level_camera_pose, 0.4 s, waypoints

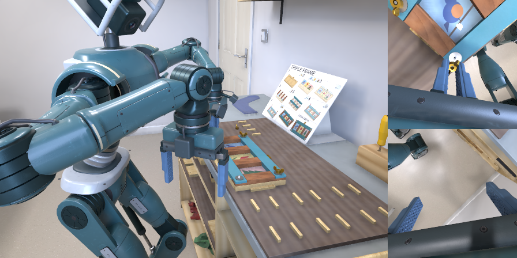R -7 321 517, 0 100 0, 89 0 -45, 110. L 69 422 1079, 0 100 1, -71 1 -71, 13. Base. Camera 515, -1 36 93, 100 2 0
R498580379500600500589500455110 L517605520500600501429501429013 B500500500

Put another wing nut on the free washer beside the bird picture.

L516606518500600500429501429008
